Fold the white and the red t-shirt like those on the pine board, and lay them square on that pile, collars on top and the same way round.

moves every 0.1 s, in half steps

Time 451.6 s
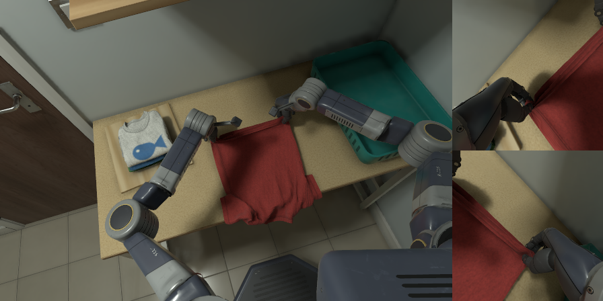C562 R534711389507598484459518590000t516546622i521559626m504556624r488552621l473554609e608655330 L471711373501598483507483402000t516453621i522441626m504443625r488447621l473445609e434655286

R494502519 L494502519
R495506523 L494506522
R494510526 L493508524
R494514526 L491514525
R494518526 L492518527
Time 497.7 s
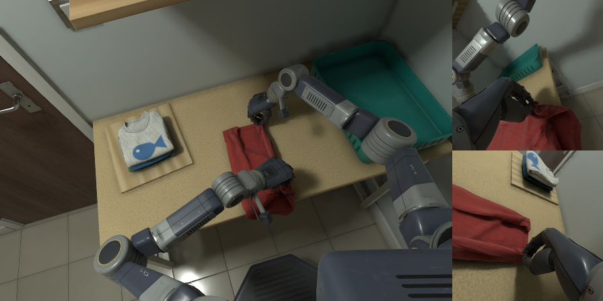C562 R514711389513599498402513513000t515542623i520557625m505557625r487552622l472554609e586655333 L526700327527595516419531450000t516455623i523441626m504445625r487449622l473448609e424667267

R491500496501500497500 L469504489503502494500e478498460
R493502495501500497500 L470508491503500494500e482500459
R493504495500500496500 L470512491504500495500e485506456
R493506495 L472516490506502494500e490510456
R493506495501500497500 L474520489505502493500
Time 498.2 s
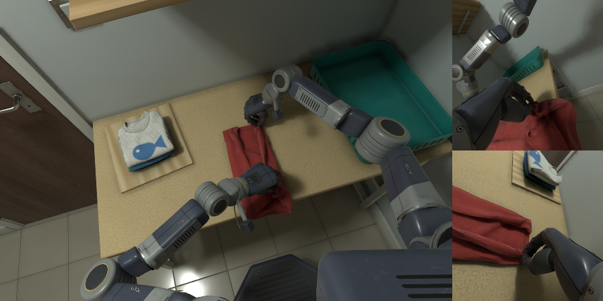C562 R512712388516599498402517513000t515542623i520557625m505557625r487552622l472554609e583654333 L517703325533592520421538452000t516455623i523441626m504445625r487449622l473448609e420668254

R494508497500500496500 L476524490502502492500
R495508498 L480524493503502494500
R496508497498500496500 L484524495503502494500
R497506495 L488524495503502494500
R498504496501500497500 L493518495504500495500
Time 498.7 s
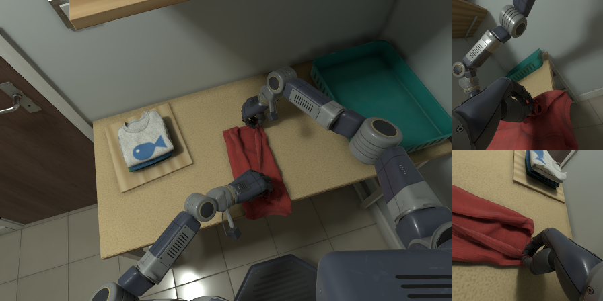C562 R510715388520598497403520513000t515542623i520557625m505557625r487552622l472554609e579654333 L512709323540589523423546455000t517455623i523440626m504445625r487449622l473448609e422676242

R501504497 L495512496
hold
hold
hold
hold
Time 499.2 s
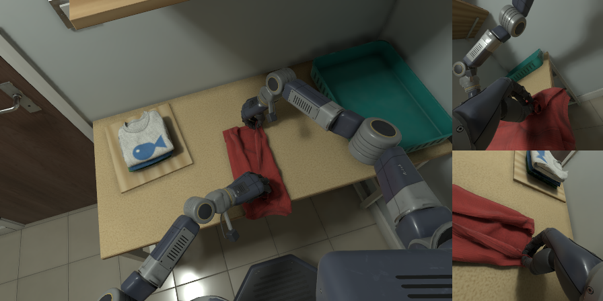C562 R510715388521598497403521513000t515542623i520557625m505557625r487552622l472554609e578654333 L511711323540588524424547455000t517455623i523440626m504445625r487449622l473448609e423678240

hold
R501500497 L509500500
L514504501e500500513
L517504502e501500515
R504500498 L515502503e503502514
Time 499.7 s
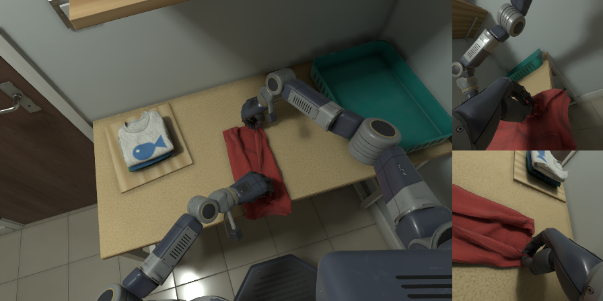C562 R510716388521598497403521513000t515542623i520557625m505557625r487552622l472554609e578654333 L514712323540588524424547455000t516455623i523440626m504445625r487449622l473448609e423677242

Rt502514494i500489496m500496498r500501500l500501500 L509502500t501487494i498513495m500504498r500499500l500498500e502502508
Rt500503499i501496499m500498500r500504500l500504500 L502500499502500499500t499499499i498507497m500500499r500496500l500495500e501502502
R501498497t500495502i501500500m499500501r500506500l500506500 Lt499508501i498503499m500498500r500494500
Rt499494502i500501500 Lt499509502r500494500l500494500
Rt499494502i500501500 Lt499509502m501498501
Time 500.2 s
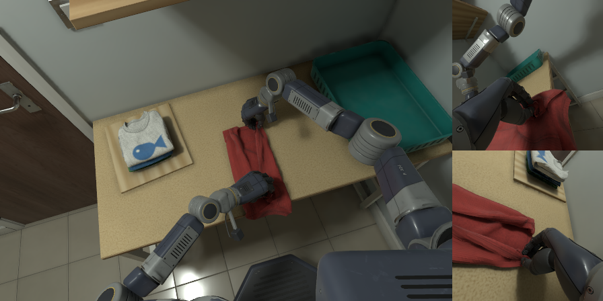C562 R510716388521598497403521513005t515537624i521557625m504557626r487558622l472559609e578655333 L515712324541588524424547455004t515462624i521443625m504443625r487443622l473442609e423678243

Rt500494501i500503500m500503500r500503500l500504500 Lt499508501i500498500m500496501r500496500l500495500
R501498497t500497500l500503500 Lt500504500m500497500
R499498498i500503500r500503500l500503500 L501498497t500503500i500496500m500496500r500496500l500496500
R498498496t500497499i500504500m500503500r500504500l500503500 L498498496i500496500m500497500r500496500l500497500
R498498496m500503500l500503500 L496498497t500503500i500495500m500496500r500496500l500496500
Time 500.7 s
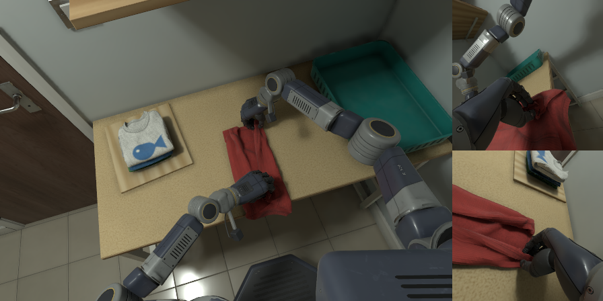C562 R509716388521598497403521513014t515532624i521561625m504561625r487562622l472564609e578655333 L514712323541588524424547455015t515468624i521439625m504438625r487437622l473436609e423678243

R498498496t500495500i500505500m500505500r500505500l500505500 L496498497t500504500i500495500m500496500r500496500l500496500
R495496496 L496498497
R494496497t500495500i500505500m500505500r500505500l500505500 L495496496t500505500i500496500m500496500r500496500l500496500
R494496497 L494496497i500497500r500496500l500496500
R493494495t500495500i500505500m500505500r500504500l500504500 L493494495498500501500t500505500i500496500m500495500r500495500l500495500
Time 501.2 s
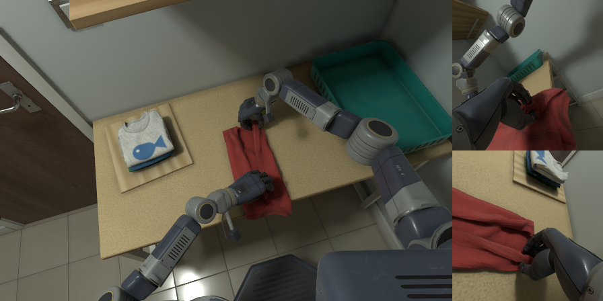C562 R508715387521598497403521513026t515526624i521567625m504567625r487568622l472570609e576654333 L512711323541588524424547455026t514474624i521433625m504433625r487432622l473430609e423678241

R492492493501502502500i500503500m500503500 L491492496i500497500
R487484493501502506500t500497500i500503500m500503500r500503500l500503500 L488484495498498505500i500497500m500497500r500497500l500497500
R485478492500504509500t500497500i500502500m500503500r500503500l500503500 L485476494497496506500t501503500i500497500m500498500r500498500l500498500
R485472492502504508500i500502500m500502500 L483470493495494507500
R490470494501506506500 L483470493495494507500m500499500
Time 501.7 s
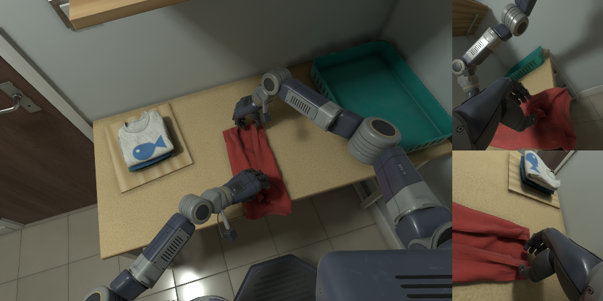C562 R503710386515599498402515516035t515522624i521572625m504572626r487572622l472574609e578654333 L508706322535591522423542451035t515478624i521428625m504429625r487428622l473426609e418671241

R495472496501510506500i500501500 L484470495497492506500
R501476497501512506500t501499500i500501500m500501500r500501500l500501500 L486474499496488505500m500499500r500499500l500499500e482462505
R504476498500512504500 L485476501494486506500e484462509
R504476498502512504500t500499500i500501500l500501500 L484478504494486506500i500499500m500499500l500499500e489470508
R505478497502512504500t500499500e520488503 L484478509496486505500
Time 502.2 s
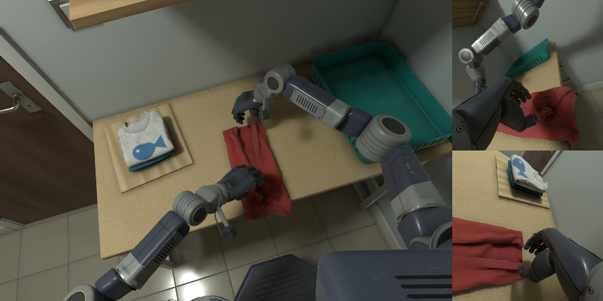C562 R503704386511599498404511526037t515521624i521573625m504573626r487573622l472575609e583653334 L503700322529593521427536441036t515479624i521428625m504428625r487427622l473425609e414661242

R507478496502514504500t500499500i500501500m500501500r500501500l500501500 L483478511497486506500t500501500l500499500
R508478498502514504500 L483478514495488507500
R511478499500512504500t500499500i500501500l500501500 L482478517494488506500m500499500r500499500
R513478500500512504500 L481480519494486506500
R515480499502514504500t500499500i500501500m500501500r500501499l500501500 L482480521496486505500t500501500i500499500l500499500
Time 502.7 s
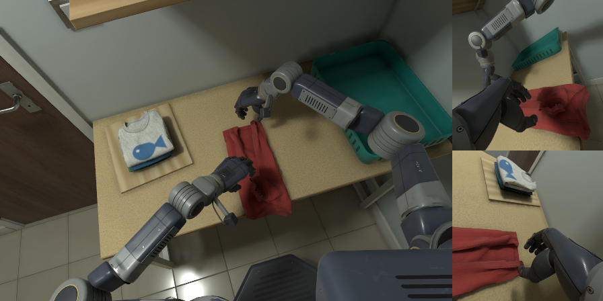C562 R505698386507600497408507538039t515520624i521574625m504574626r487574622l472576609e589651334 L497694327521596520434528431037t515479624i521427625m504427625r487426622l473424609e413655246

R518480499502514504500t500499500 L482480526497486506500
R520480498501512502500t500499500 L482482526495486507500
R521482500501510502500 L482486526496488505500
R521486500501510502500 L486488524497490504500
R516490500501508502500 L489490517497492504500
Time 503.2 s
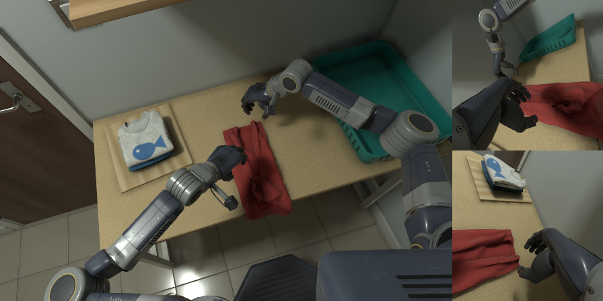C562 R510693386504600498413504549041t515519624i521575625m504575626r487575621l472577609e596650334 L491689335513598518442522422039t515480624i521426625m504426625r487426622l473424609e413651251

R512492500501504502500 L494494510499494503500
R506496499 L497496506
L500498500500500500500e501492506
hold
hold
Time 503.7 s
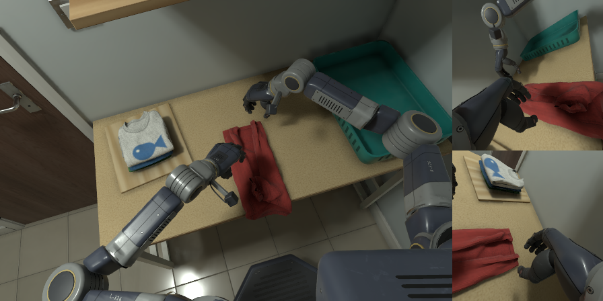C562 R511693387503600498414504550041t515519624i521575625m504575626r487575621l472577609e598650334 L491689336512598517443521420039t515480624i521426625m504426625r487426622l473424609e412649253

hold
hold
B495500500
B483500500
B469500501
R505490488 B460500501
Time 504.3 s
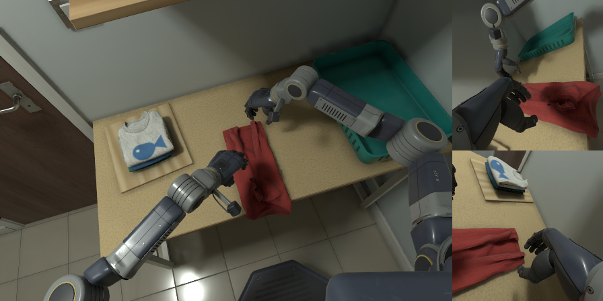C562 R512694381503600498414504550041t515519624i521575625m504575626r487575621l472577609e600650327 L492690330513598517443521420039t515480624i521426625m504426625r487426622l473424609e414649246

B462500501
B474500500
R498508508498502501500
R497512515
hold
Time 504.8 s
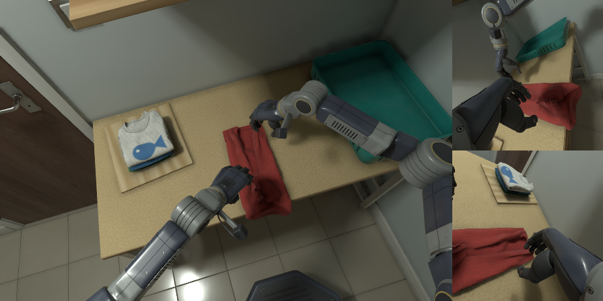C562 R515693369503600498414504551041t515519624i521575625m504575626r487575621l472577609e602650316 L495689319512598517444521420039t515480624i521426625m504426625r487426622l473424609e417649235

hold
hold
L503492489
hold
hold
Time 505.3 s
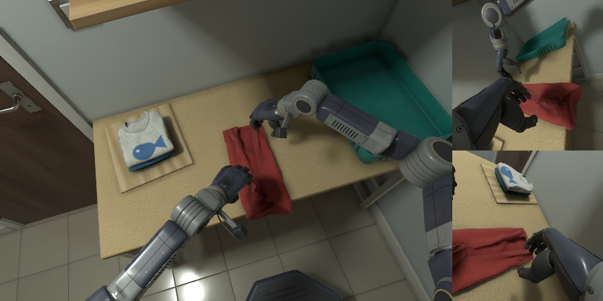C562 R516692369503600498414503551041t515519624i521575625m504575626r487575621l472577609e602650316 L495689318512598517443521420039t515480624i521426625m504426625r487426622l473424609e417649235

hold
hold
R507498501500502500500 L508500498500502500500i500501500l500501500
R513498507t500499500i500501500m500501500r500501500l500501500 L516502500500504500500t500498500i500502500m500502500r500502500l500502500
R518498513499504503500 L523504505502506499500t500495500
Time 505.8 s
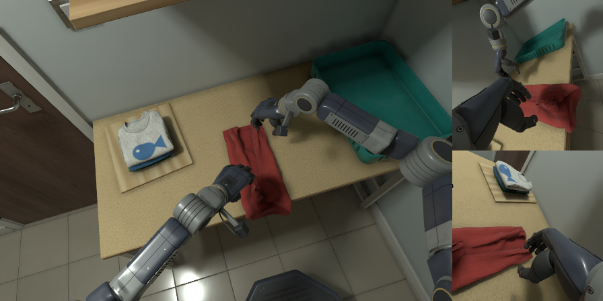C562 R517693370503600498414503552041t515519624i521575626m504575626r487576621l472577609e603650316 L497689319513598517442521422037t515479624i521427625m504427625r487427622l473425609e418649236

R521498518499506503500 L528508510502506499500t500497500i500503500m500503500r500504500l500502500
R525498521499508503500 L534512509500508500500t500496500l500503500
R525498521497508504500 L536516508502510499500t501489498i500507499m500504499r500505500l500505500
R524500519497508504500 L536518508502510499500t500499500i500502500m500502500l500505500
R522498515499510503500 L533518510502510499500t500494499i500504500m500503500r500505500l500506500
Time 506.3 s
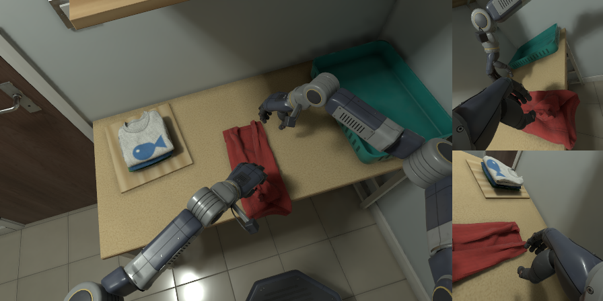C562 R523693376499600496419502558042t515518624i521576626m504576626r487576621l472578609e605651315 L506694322515597517435522427024t516471624i521433625m504431625r487433622l473430609e421653244

R518498513499510503500 L530520509502510499500t499501501i500501501l500503500e515508528
R515498510498508505500t500499500l501501500 L527522508502510499500t499498500i500504500m500505500r500505500l500505500e512506523
R511498508498508505500 L523522505502510499500t500498501i500505500m500505500r500503500
R506498503499508503500 L523524504502510499500t500497500i500506500m500505500r500505500l500505500
L521528505502510499500t500497500i500505500m500505500r500503500
